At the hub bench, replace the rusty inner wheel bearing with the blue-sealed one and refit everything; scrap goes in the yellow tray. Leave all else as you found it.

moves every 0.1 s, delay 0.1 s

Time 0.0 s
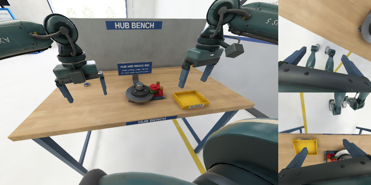C537 R549550327500600499408500461110e610512287 L447558317500600501592499539110e395514264 E477537

hold
B503498498
B511493492
B521485484
B531478477
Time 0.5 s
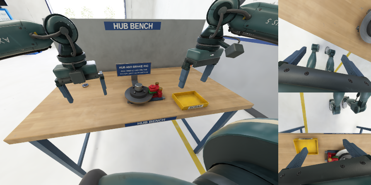C537 R549550327500600500408500461110e610512287 L447558318500600501592499539110e395515265 E477537

B540473471
B545469467
B548466464
B548465464
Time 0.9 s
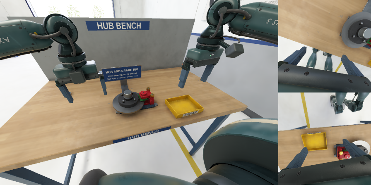C537 R550550327500600499408500461110e609512285 L447558318501600501592499539110e394514260 E477537

B546467465
B542471468
B536475473
B528481480
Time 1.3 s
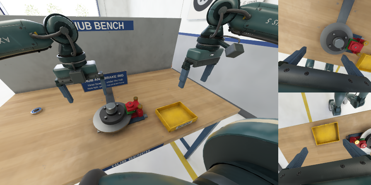C537 R549550327500600499408500461110e609512285 L447558317500600500592500539110e394514261 E477537

B518488487
B507495494
hold
hold
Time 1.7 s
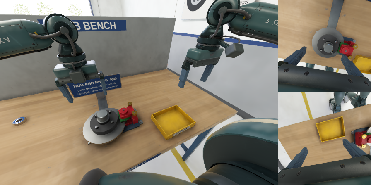C537 R549550327500600499408500461110e610512286 L447558317500600500592500539110e395514264 E477537

hold
hold
hold
hold
E507503
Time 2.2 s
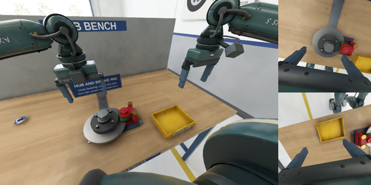C537 R549550327500600499408500461110e610512287 L447558317500600501592499539110e395514264 E477537

E528514
E553527
E568535
E562532
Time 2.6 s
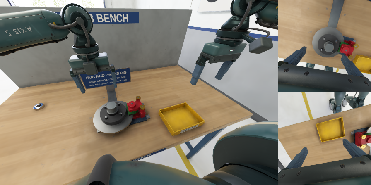C541 R563548320500600499404500473110e617511271 L460556324500600501597499526110e401513278 E485541

hold
hold
hold
hold
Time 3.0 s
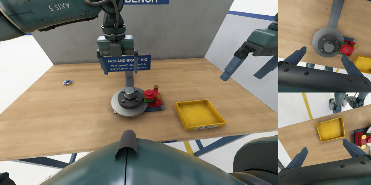C546 R578546308500600499400500490110e623509251 L477554330501600500600499509110e412511295 E495546

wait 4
L502500499500500499500
L504500498499499497500
L507500496497497495500e498499499
L511500494496496493500e498497498
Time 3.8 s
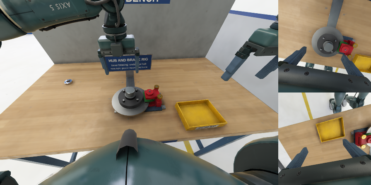C546 R578546307500600499400500491110e623509250 L479554329503600500600498509110e412511295 E495546

L515499491496495490500e496497497
L518497489494494488500e495499497
L521495488492492486500e495499497
L524492488491490484500e494498497
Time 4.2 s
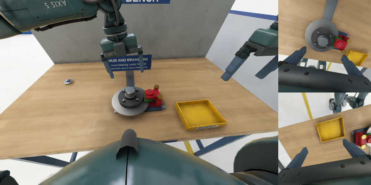C546 R578546307500600499400500491110e623509250 L485554325517598493597484517110e410510294 E495546

L526489487489488482500e493497496
L528484487487486481500e492497495
L530479488485484480500e492498495
L530474491483481478500e491498495
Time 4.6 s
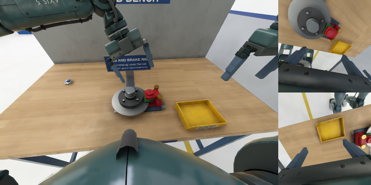C546 R578546307500600499400500491110e623509250 L496549320544588483585465538110e407509292 E495546

L529469495480479477500e490498494
L526464500478477477500e490498493
L523459506475475477500e490498493
L518456513472474477500e489498493
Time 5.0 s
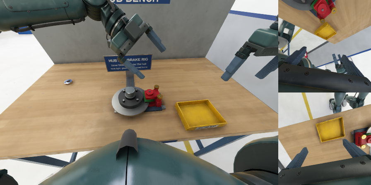C546 R578546307500600499400500491110e623509250 L508538317572566480559457568110e403508290 E495546

L511455523470472476500e489498492
L504457531468470476500e488498491
L495460539465469476500e488499491
L486465546463468476500e488499491
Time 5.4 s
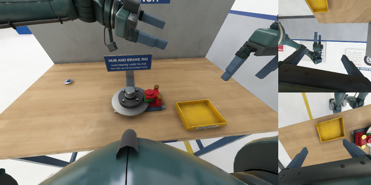C546 R578546307500600499400500491110e623509250 L514516327597524499505488599110e399506286 E495546

L476474551461467477500e488500491
L466484553460467477500e487500490
L458495551459466477500
L451508547458466477500
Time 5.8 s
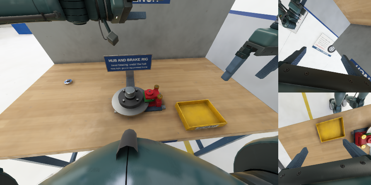C546 R578546307500600499400500491110e623509250 L504504348592501540465550579110e394506282 E495546

L447520539458467478500e486506491
L446530529459468480500e487507492
L447539518460469482500
L449545506461470483500
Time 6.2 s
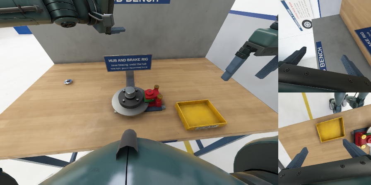C546 R578546307500600499400500491110e623509250 L482512365563514577466594511110e388507278 E495546

L453548495462472485500e489508493
L457548484464474488500e489511494
L462547475465475491500e490511494
L466545469467477493500e492510495
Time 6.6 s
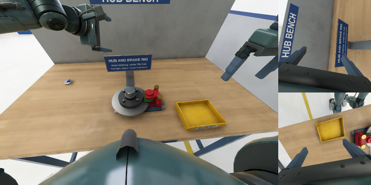C546 R578546307500600499400500491110e623509250 L461533364535549580498586448110e382511274 E495546

L470541464469479494500e491510494
L473535460471481496500e492510495
L476530458473482499500e492510495
L478525458475484500500e494510496
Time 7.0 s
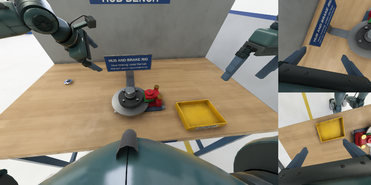C546 R578546307500600499400500491110e623509250 L447551348519580557528551419110e378516271 E495546

L480520460477487501500e495508496
L482516461479489502500e495508496
L485511464481490503500e495506496
L486508468484492503500e497505497
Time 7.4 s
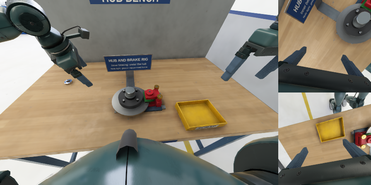C546 R578546307500600499400500491110e623509250 L439559332509594532544525414110e375520269 E495546

L488505472486493503500e497505497
L490504476488495503500e498504498
L492502481491496502500e498503498
L494501486493497502500e498501498
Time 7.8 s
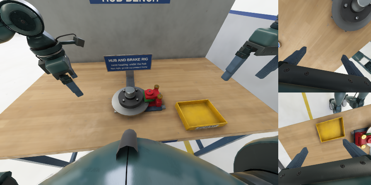C546 R578546307500600499400500491110e623509250 L433563317502600507555505416110e374522267 E495546

L495501491495498502500e499501499
L498500496
L500500499
hold
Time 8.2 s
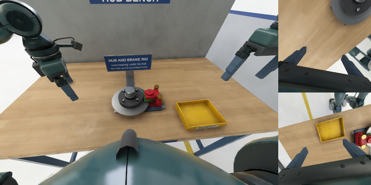C546 R578546307500600499400500491110e623509250 L430563313500600500557500418110e373523267 E495546

L500500500
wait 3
R502501500500502501500
R504501499500504501500
R505502499500505501500e502502495 L500500500
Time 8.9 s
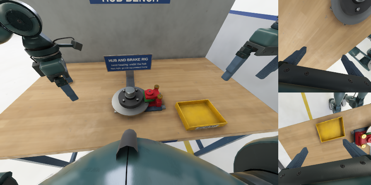C546 R579546307499600499400499493110e623509250 L431563312500600500557500418110e373523267 E495546

R506503499500506502500e503504493
R507504499501508503500e504508493
R508505499501510503500e504510494
R508505499500510503500e504509493
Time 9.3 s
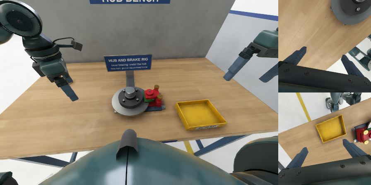C546 R581548307496600500400496504110e625512247 L431563312500600500557500418110e373523267 E495546

R508507499500511504500e504511493
R508508499500512505500e505515493
R506510499499512505500e505517495
R504511500498512506500e505518496
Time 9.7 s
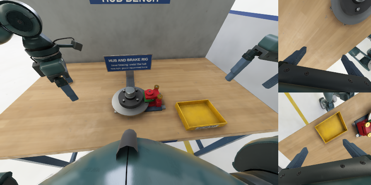C546 R585551306489599501403489521110e627517244 L430563312500600500557500418110e373523267 E495546

R503511502498512506500e505520498
R500512503498512506500
R497513503498512506500e503519502
R495513504497511506500e502520506
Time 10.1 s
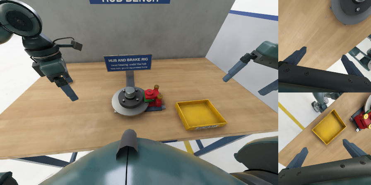C546 R585556307480598501410481539110e629526244 L430563312500600500557500418110e373523267 E495546

R492513506497510505500e502520510
R489513507497509504500e501518512
R486511508496508504500
R485510508496508504500e498515516
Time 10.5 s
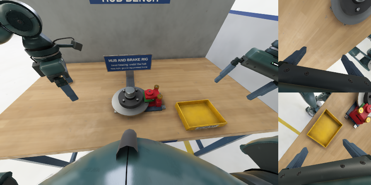C546 R581562310473596500418477553110e629534247 L430563312500600500557500418110e373523267 E495546

R483509509496507502500e497509516 Le501499500
R481508509496506501500e496506519 Le500500499
R480506510497506500500e496504522
R480504510497506498500e494501523
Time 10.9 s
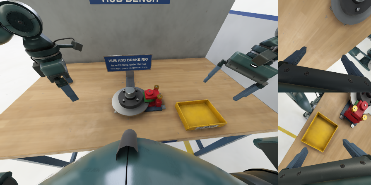C546 R574565314470595497425478562110e628539255 L430563312500600500557500418110e373522267 E495546

R482503509497505497500e493497522 Le500502501
R483502508497504496500e493495520 Le500505501
R485500508498505495500e493493519 Le500502500
R487499507499505495500e492491517
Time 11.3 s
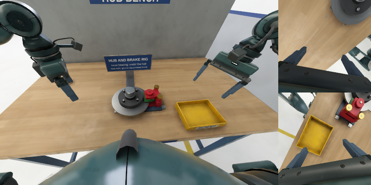C546 R566566318475597495429485569110e625539265 L430563312500600500557500418110e373523267 E495546

R489498506500505494500e493488515 Le500500500
R491498506500505493500e493487514
R493498506500505493500e493485512
R494498505500504494500e494484509
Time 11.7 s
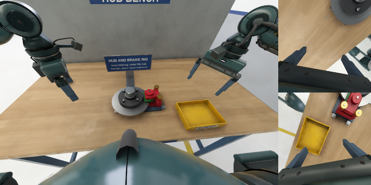C546 R562566320483598496433492574110e622534272 L431563312500600500557500418110e373523267 E495546

R496497504501504494500e494487508
R498496504501505494500e495487506
R499497504501504495500e495487505
R499497503502503495500e496490504
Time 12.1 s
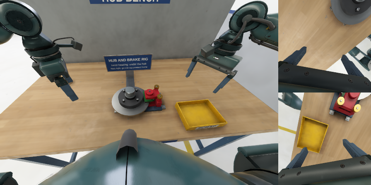C546 R560564323493600498439498579110e619527276 L431563312500600500557500418110e373523267 E495546

R500497502502503496500
R501498502501503497500e497493502
R501499502500502498500
R500499501500501499500
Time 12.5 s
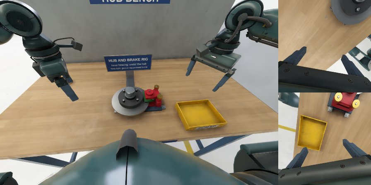C546 R560563324499600500442500581110e618524277 L431563312500600500557500418110e373523267 E495546

hold
hold
R494500500500505500460
R487501499500511499500
R478503499500519499500
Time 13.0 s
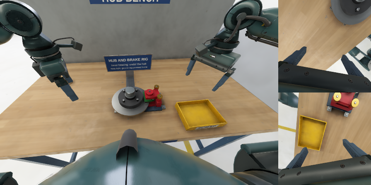C546 R559563324500600500445500584108e617523278 L430563312500600500557500418110e373523267 E495546

R470505499500527500500
R462507498500533501500e481488520
R457508498501538501500e476484522
R455508498501541501500
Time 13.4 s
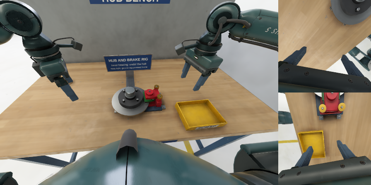C546 R546565323501600500480500598071e610519285 L430563312500600500557500418110e373523267 E495546

R455508497500540501500
R461507498500535501500
R468506499500530501500
R477504499500522501500
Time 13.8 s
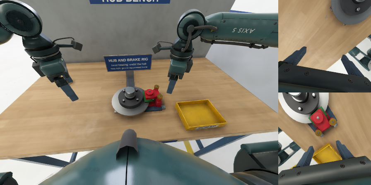C546 R528569322501600500537500593070e598514296 L431563312500600500557500418110e373523267 E495546

R485503499500514500500
R493501500500507500500
R498500500
hold
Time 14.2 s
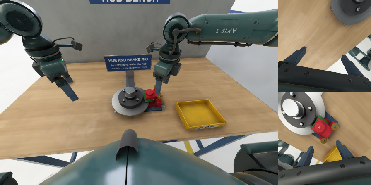C546 R520570322501600500558500582070e592512299 L431563312500600500557500418110e373523267 E495546

hold
R500501500500511500478
R500502500500525501500e500494497
R500503499501539501500
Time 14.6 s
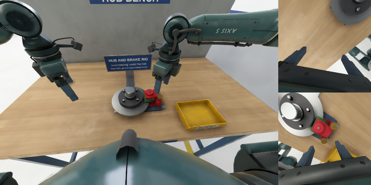C546 R520570322500600500568500573061e592512299 L431563312500600500557500418110e373523267 E495546

R501505498500550500500
R501506499500554500500
R500506499500554501500e500492497
R500506499500555501500e498491497
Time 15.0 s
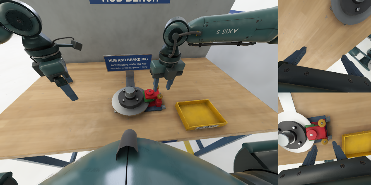C546 R520573321500600500600500508048e592509298 L430563312500600500557500418110e373523267 E495546

R500507499500555501500e497492498
R500507499500555501500e497492498
R500506499500555500500e497492498
R500506499500554500500e496492498
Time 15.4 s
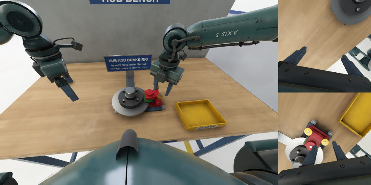C546 R520576321500600501573500431048e591506297 L431563312500600500557500418110e373523267 E495546

R500506499500552501500e497492497
R501505499500543501500
R501503499499531501500
R500501500500516500500
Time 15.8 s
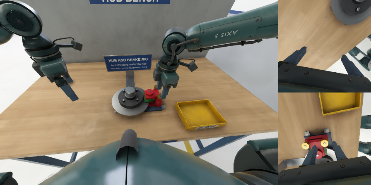C546 R521578320500600500511500401048e589503296 L430563312500600500557500418110e373523267 E495546

R500501500500505500500
hold
R500500500
R500501500
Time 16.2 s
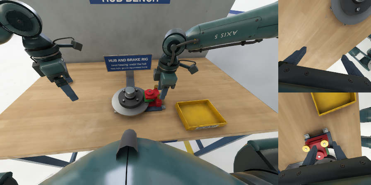C546 R521578320500600500502500400048e589502296 L431563312500600500557500418110e373523267 E495546

R500507500
R500514500500500500489
R500516500
R499514500
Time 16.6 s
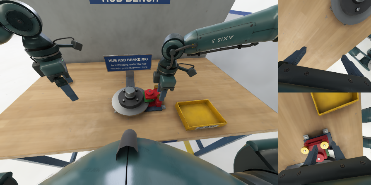C546 R521581320500600500502500400044e589503297 L431563312500600500557500418110e373523267 E495546

R500508501
hold
R500500500
R500500500500500500477
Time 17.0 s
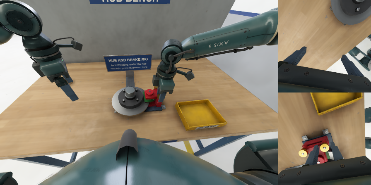C546 R521585320500600500502500400037e588505298 L431563312500600500557500418110e373523267 E495546

hold
hold
hold
R500500500500496500500
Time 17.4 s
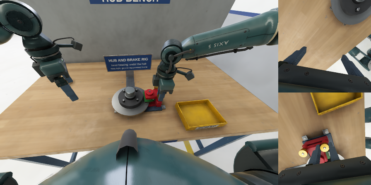C546 R521585320500600500502500400025e588505298 L431563312500600500557500418110e373523267 E495546

R500500500500477499500
R500500500500457499500
R500500500500448499500e503507502
R500500499500446499500
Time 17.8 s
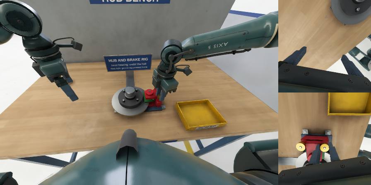C546 R521585320500600500544500410025e589507299 L431563312500600500557500418110e373523267 E495546

R500500499500445499500
R500500499501445499500
R500500499501445499500e501505502
R500500499501445499500
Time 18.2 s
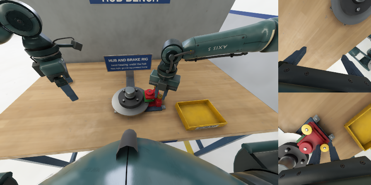C546 R520585320499600500596501472025e591511299 L431563312500600500557500418110e373523267 E495546

R500500499501446498500
R500500499501446498500
R500500499501445498500
R501500499501445498500e500503501
